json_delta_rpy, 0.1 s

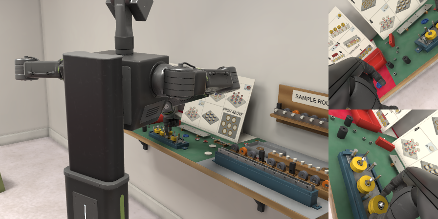R 452 83 54, 1 0 -100, 96 27 1, 18, tips 12 17 104, 13 58 106, 5 36 56, -8 35 50, -18 34 45. L 402 379 151, 0 0 -100, -95 30 0, 25, tips 13 -13 105, 13 -65 105, 6 -36 62, -8 -34 56, -18 -32 50. Base. Camera -1005 -880 640, 80 54 -27, 56 -83 1

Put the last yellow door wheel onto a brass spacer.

{"right": {"position": {"x": -0.2, "y": 0.2, "z": -2.4}, "grip": 0.04}}
